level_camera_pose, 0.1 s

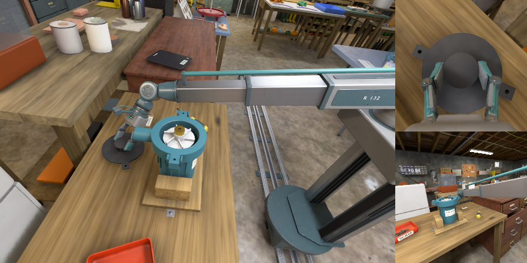R -229 576 512, -44 77 -47, -73 0 69, 59. Base. Camera 607, 8 69 72, 99 -11 0
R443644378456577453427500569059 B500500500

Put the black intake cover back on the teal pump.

R443633378456577453427500569050
